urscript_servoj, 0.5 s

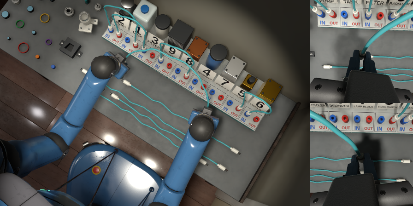R joints -6 4 114 -1 -96 -5, 518 -175 159, 36 2 -93, 17 -98 5, 14. L joints -5 5 112 -3 -97 -6, 525 188 161, 35 2 -94, -16 -98 -8, 12. Torso joints 731. Base. Camera 274 -115 1497, 14 9 -99, 52 -86 0
servoj([-0.1036, 0.0663, 1.9815, -0.0213, -1.6823, -0.0880]) # right
rq_move(218) # right
servoj([-0.0841, 0.0899, 1.9596, -0.0450, -1.6940, -0.1019]) # left
rq_move(223) # left
set_torso([0.731])
set_base([0.000, 0.000, 0.0000])

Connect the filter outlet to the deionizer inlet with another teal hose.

servoj([-0.2365, 0.1096, 1.7390, -0.0079, -1.1759, 0.0600]) # right
rq_move(255) # right
servoj([-0.1611, 0.1062, 1.7579, -0.0240, -1.2134, 0.0637]) # left
rq_move(255) # left
set_base([0.000, 0.000, 0.0001])
